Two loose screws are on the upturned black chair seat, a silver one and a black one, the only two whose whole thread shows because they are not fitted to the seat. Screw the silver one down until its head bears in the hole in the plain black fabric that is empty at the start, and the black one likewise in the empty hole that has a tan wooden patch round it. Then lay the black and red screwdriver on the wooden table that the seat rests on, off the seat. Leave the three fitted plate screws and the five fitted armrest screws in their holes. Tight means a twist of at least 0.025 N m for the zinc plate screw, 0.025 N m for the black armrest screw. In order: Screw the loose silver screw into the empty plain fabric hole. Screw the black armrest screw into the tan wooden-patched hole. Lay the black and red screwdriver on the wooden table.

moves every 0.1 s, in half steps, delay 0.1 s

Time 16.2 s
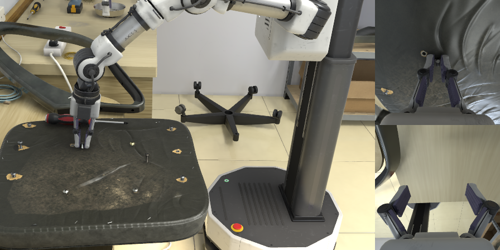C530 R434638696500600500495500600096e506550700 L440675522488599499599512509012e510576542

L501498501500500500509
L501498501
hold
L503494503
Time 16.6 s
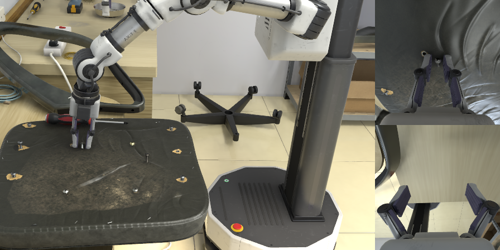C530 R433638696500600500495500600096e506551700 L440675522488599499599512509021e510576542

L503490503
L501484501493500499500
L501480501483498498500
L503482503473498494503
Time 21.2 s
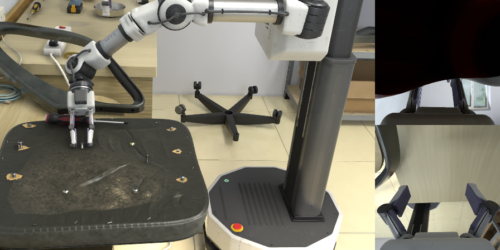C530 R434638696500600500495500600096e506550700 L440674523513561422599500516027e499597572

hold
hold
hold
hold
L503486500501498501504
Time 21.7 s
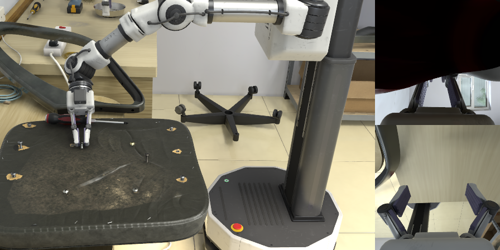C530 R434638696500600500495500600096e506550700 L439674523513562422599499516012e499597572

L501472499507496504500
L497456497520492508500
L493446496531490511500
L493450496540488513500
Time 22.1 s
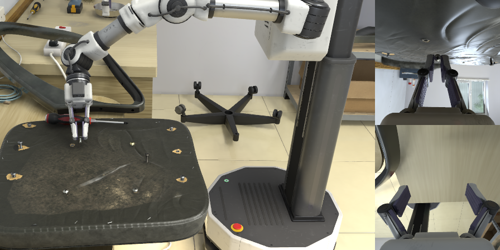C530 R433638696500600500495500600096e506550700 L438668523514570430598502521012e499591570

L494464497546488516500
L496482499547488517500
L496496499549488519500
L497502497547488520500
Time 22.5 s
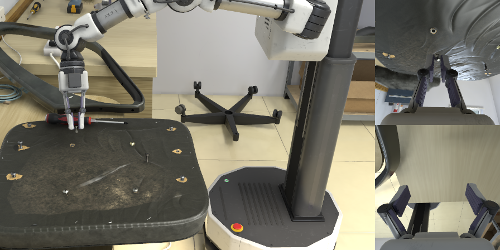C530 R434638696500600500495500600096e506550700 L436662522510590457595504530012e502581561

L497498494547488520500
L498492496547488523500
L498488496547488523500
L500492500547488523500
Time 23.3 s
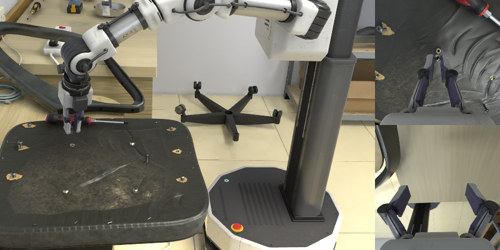C530 R434638696500600500495500600096e506550700 L434665521481596523586505550012e511579538

L506534500519490512500
L507518501
hold
L503498503500500500500
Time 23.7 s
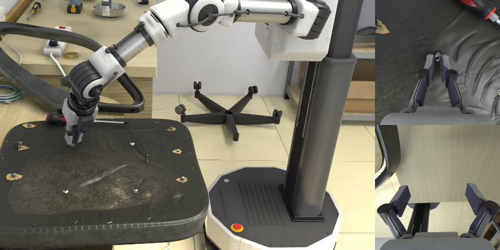C530 R434638696500600500495500600096e506550700 L435671521473590533583505555012e513584533

hold
hold
hold
hold
L503498506
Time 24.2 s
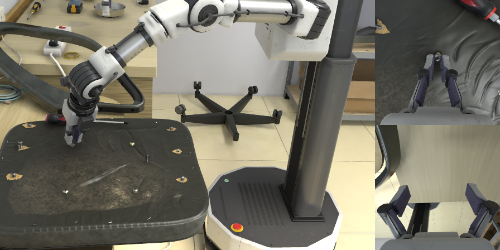C530 R434638696500600500495500600096e506550700 L435671521473590533583504555012e513584533

hold
L504496504
hold
L503496503
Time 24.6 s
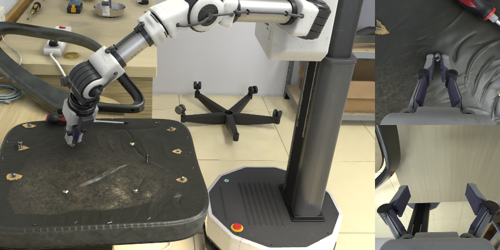C530 R434638696500600500495500600096e506550700 L435671521473590533583504555012e513584533

hold
L503500503
L503506503503500500500
L500508503
L501508501
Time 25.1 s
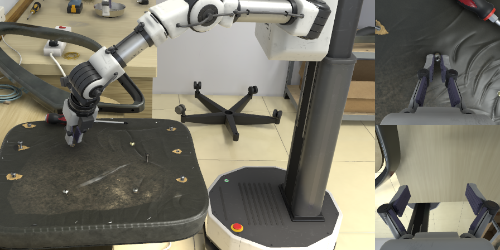C530 R434638696500600500495500600096e506550700 L435672521473590534583504556012e513585533

L503506503
hold
L503500503
L503502503
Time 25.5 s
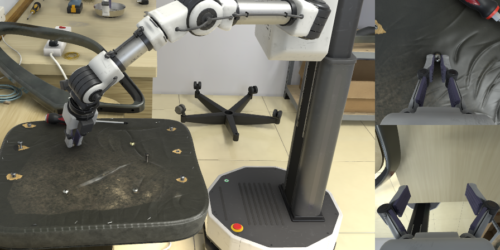C530 R434638696500600500495500600096e506550700 L434674521473590534583504556012e512586533

hold
hold
hold
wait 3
L503498503
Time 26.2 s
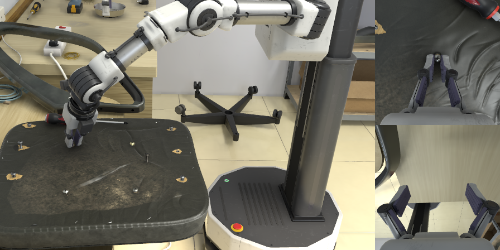C530 R434638696500600500495500600096e506551700 L434674521473590534583504555012e512587533

hold
hold
hold
L503496503
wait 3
L503496503500500500510
hold
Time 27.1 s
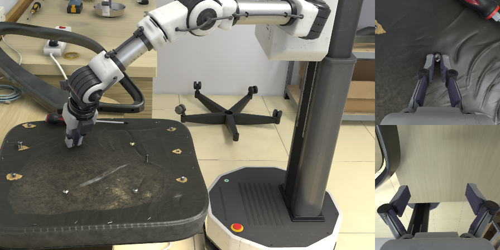C530 R434638696500600500495500600096e506550700 L434674521473590534583503556012e512586533

hold
hold
L503498503497500500500
L502500504491500495500
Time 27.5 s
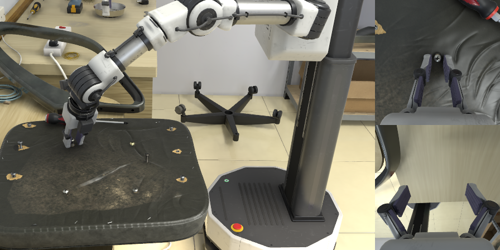C530 R434638696500600500495500600096e506550700 L434674521473590534583503556022e512587533

L500500506486500489500
L500498508477500484500
L499494510470500477500
L496492510468498475500
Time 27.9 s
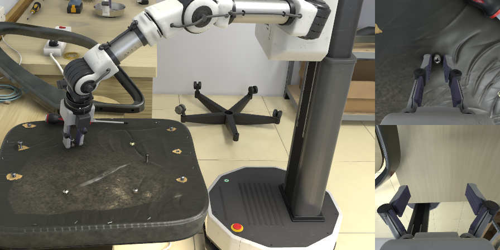C530 R434638696500600500495500600096e506550700 L434674522482596522584503555022e510586537

L499494510468498475500
L500494508474500481500
L502496507483500486500
L503496503491500492500
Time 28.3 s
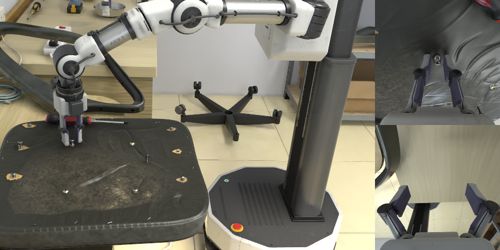C530 R433638696500600500495500600096e506550700 L433673524498600502583501555022e505590546

hold
L506498503
hold
hold
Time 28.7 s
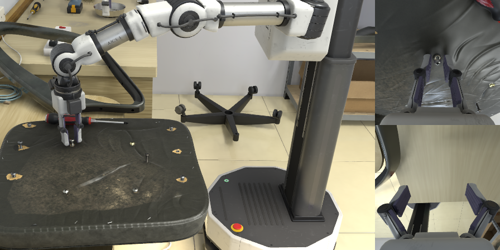C530 R434638696500600500495500600096e506550700 L433673524500600500583500555022e504593548

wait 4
L507496501500500500497
L507494501500506500487
L504494501499542501500
L506496503499582501500
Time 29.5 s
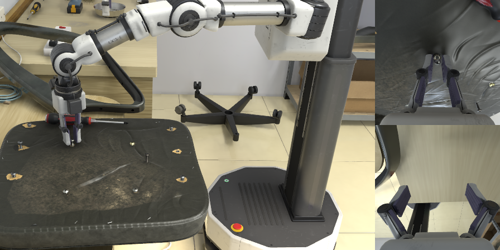C530 R434638696500600500495500600096e506550700 L433673524500600500584500554012e504593548

L506496503500602500500
L504496501500604500500
L504496501500604500500
L504496501499604501500
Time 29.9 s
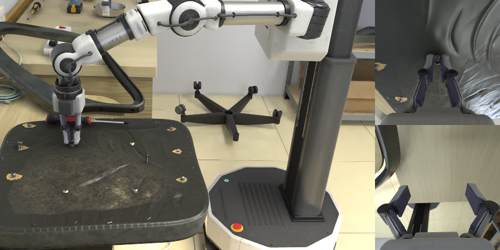C530 R433638696500600500495500600096e506550700 L433673524500600500599500488012e504592548

L504496501499604501500
L503496503500598500500
L503496503500562500500
hold
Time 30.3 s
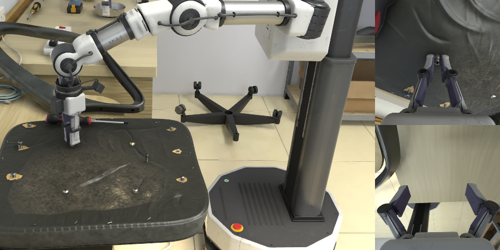C530 R434638696500600500495500600096e506550700 L433673524500600500563500422012e504593548

hold
hold
L504496501500454500510
L504496501499408501508
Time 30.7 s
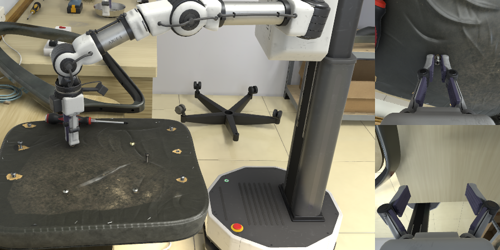C530 R434638696500600500495500600096e506550700 L433673524500600500556500417012e504592548

L506496503499388501500
L506496503500388500500
L506496503500388500500
L506498503500388500500
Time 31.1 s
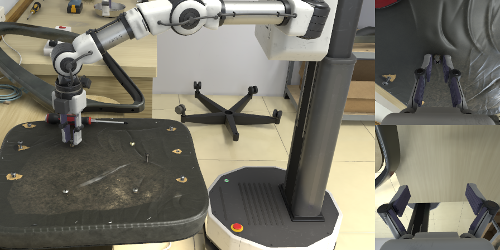C530 R434638696500600500495500600096e506550700 L433673524500600500597500478020e504592548

L506498503500388500500
L506498503500390500500
L506496503500388500500
L506496503500388500500
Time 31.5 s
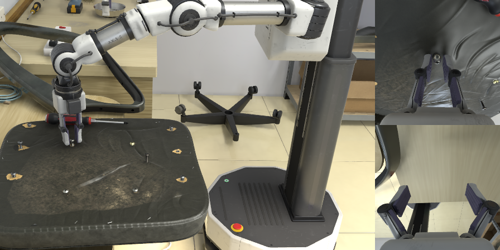C530 R434638696500600500495500600096e506550700 L433673524500600500582500557020e504592548

L504496501500388500500
L504498501500390500500
L506498503500388500500
L506498503500388500500
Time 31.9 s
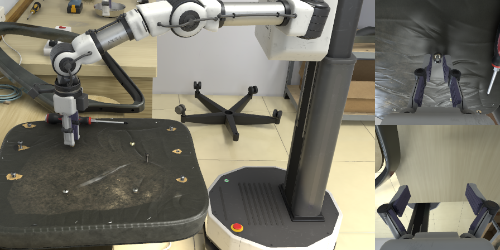C530 R434638696500600500495500600096e506550700 L433673523501600500512500599020e504593548

L506496503499388501500
L506498503500390500500
L506496503500388500500
L506498503500388500500
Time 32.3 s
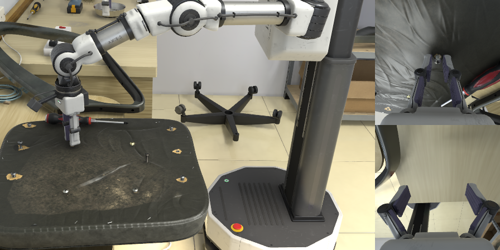C530 R434638696500600500495500600096e506550700 L433673524501600500434500575020e504593548

L506498503500390500500
L504496501500398500500
L504496501499434501500
hold
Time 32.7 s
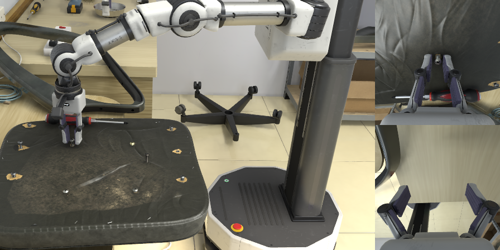C530 R434638696500600500495500600096e506550700 L433673523501600501400501504020e504593548

L504496504500496500500
hold
hold
L506498503500548500488
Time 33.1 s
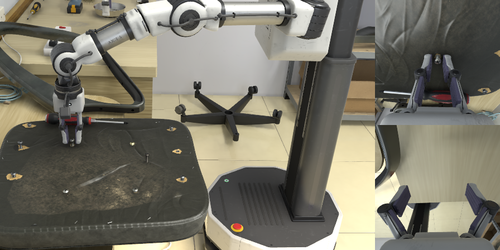C530 R434638696500600500495500600096e506550700 L433673524500600500400500493020e504593548

L506498503500594500500
L506498503500610500500
L506498503500612500500
L506498503500612500500
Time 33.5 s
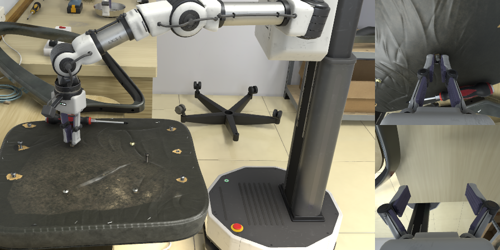C530 R434638696500600500495500600096e506550700 L433673524501600500411500546012e504593548

L506498503500612500500
L506498503500612500500
L506498503500612500500
L506498503500612500500
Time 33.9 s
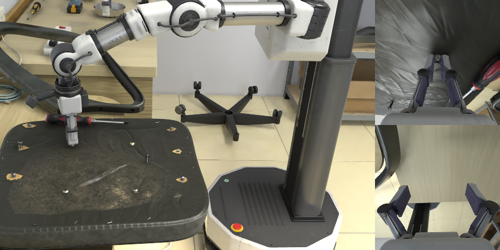C530 R434638696500600500495500600096e506550700 L433673524501600500475500597012e504593548

L506498503500610500500
L506498503500612500500
L506498503500612500500
L506498503500612500500
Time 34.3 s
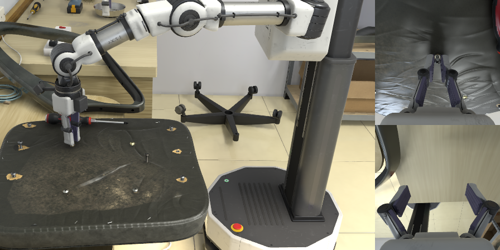C530 R434638696500600500495500600096e506550700 L433673523501600500555500583012e504593548

L506498503500610500500
L506498503500610500500
L506498503500612500500
L506498503500612500500
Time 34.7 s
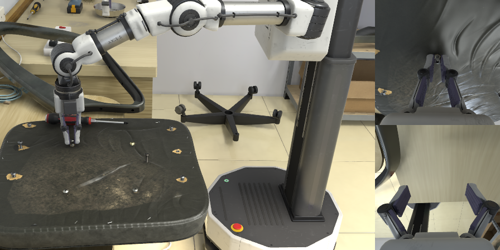C530 R434638696500600500495500600096e506550700 L433673523500600500599500515012e504592548

L506498503500610500500
L506498503500612500500
L506498503500604500500
L506498503500564500500
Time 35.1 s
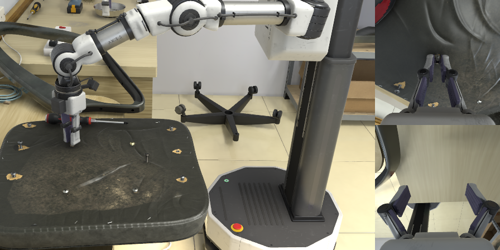C530 R434638696500600500495500600096e506550700 L433673523500600500577500436012e504592548

L506498503500524500500
hold
hold
L506498503500452500510
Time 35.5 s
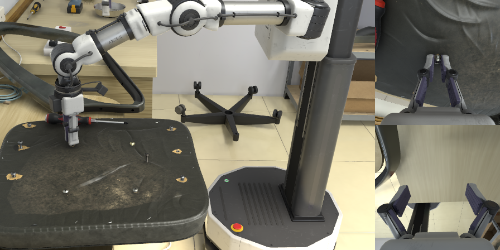C530 R434638696500600500495500600096e506550700 L433673523500600500555500416012e504592548

L506498503500406500508
L506498503500388500500
L506496503500390500500
L506496503499392501500
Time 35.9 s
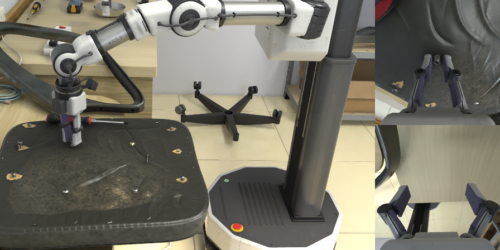C530 R434638696500600500495500600096e506550700 L433673523500600500590500457020e504592548

L504496501499392501500
L504496501500392500500
L506498503500392500500
L506498503500388500500
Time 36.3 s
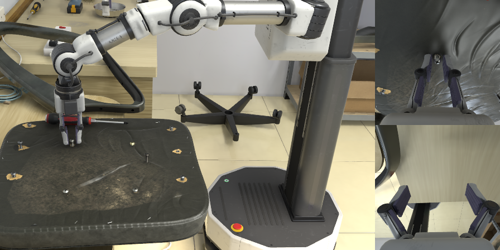C530 R434638696500600500495500600096e506550700 L433673523500600500593500536020e504592548

L506496503500388500500
L506496503500390500500
L504498501500392500500
L504498501500390500500
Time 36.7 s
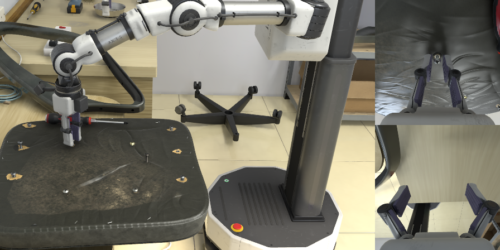C530 R434638696500600500495500600096e506550700 L433673523501600500536500593020e504592548

L506498503500390500500
L506498503500390500500
L506496503500390500500
L506498503499392501500
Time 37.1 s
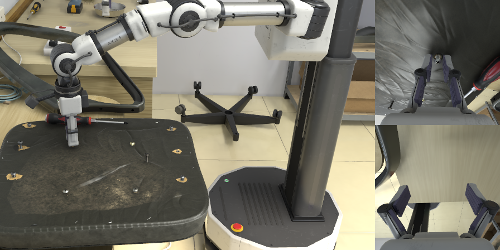C530 R434638696500600500495500600096e506550700 L433673523501600500456500590020e504593548

L504498504499390501500
L504496504501390501500
L504496501501390501500
L504496501500392500500
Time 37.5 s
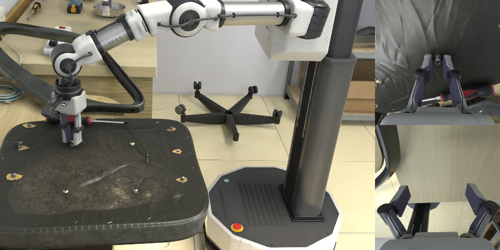C530 R434638696500600500495500600096e506550700 L433673524500600501404500528020e504593548

L506496503500392500500
L506498503500390500500
L504498501500390500500
L504496501500390500500
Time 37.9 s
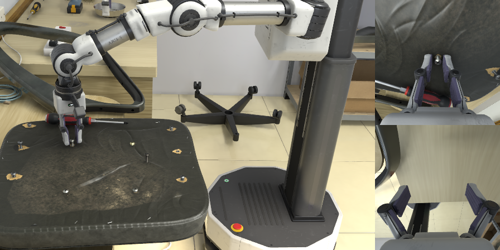C530 R434638696500600500495500600096e506550700 L433673524500600501414501449020e504593548

L506496503499390501500
L506498503499390501500
L504496504500398500500
L503496503500436500500
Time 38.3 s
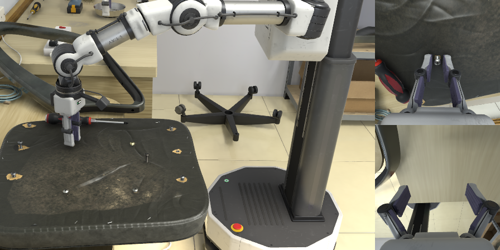C530 R434638696500600500495500600096e506550700 L433673523499600500479500402020e504592548

hold
hold
L506498503
hold
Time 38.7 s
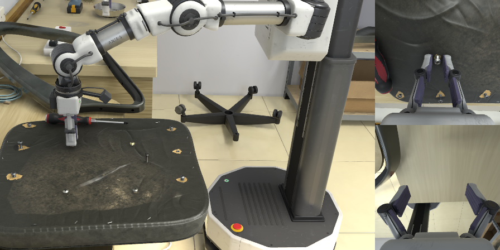C530 R433638696500600500495500600096e506550700 L433673523500600500507500400020e504592548

hold
L504496501500548500488
L504496501500598500500
L506496503500616500500
